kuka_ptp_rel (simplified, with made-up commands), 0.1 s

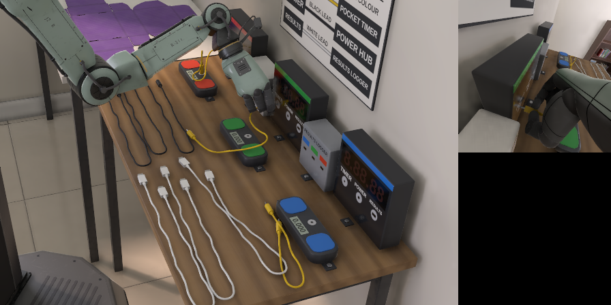R joints -45 21 89 -42 -97 103, 596 309 839, 33 19 -92, 50 -87 0, 0, tips 23 40 129, 25 63 132, 8 54 76, -14 52 67. Torso joints 617. Base. Camera 747 -1124 1702, -14 81 -57, 98 19 4

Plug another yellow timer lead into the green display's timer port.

; hold
